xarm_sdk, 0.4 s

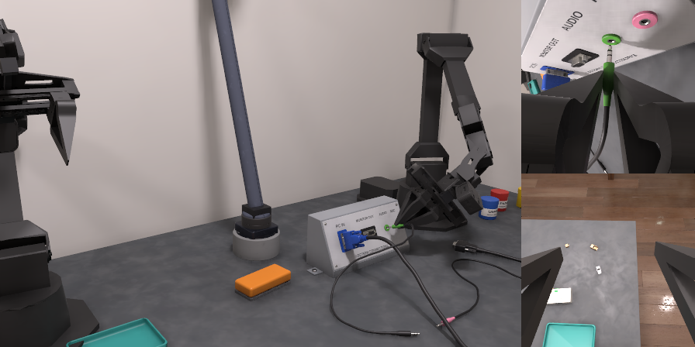R 264 -466 321, 78 5 -62, 8 -100 2, 66. L 198 219 80, -37 -65 -67, 35 57 -74, 7. Camera 818 -562 452, -79 55 -27, 57 82 1
right.set_servo_cartesian([263.5, -465.9, 320.5, 178.4, -51.5, 5.7])
right.set_gripper_position(850)
left.set_servo_cartesian([198.2, 219.0, 79.6, -132.0, 0.9, 149.7])
left.set_gripper_position(89)

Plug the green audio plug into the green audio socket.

right.set_servo_cartesian([263.4, -465.9, 320.4, 178.4, -51.5, 5.8])
left.set_servo_cartesian([194.8, 219.0, 78.0, -132.1, 0.8, 149.4])
left.set_gripper_position(36)
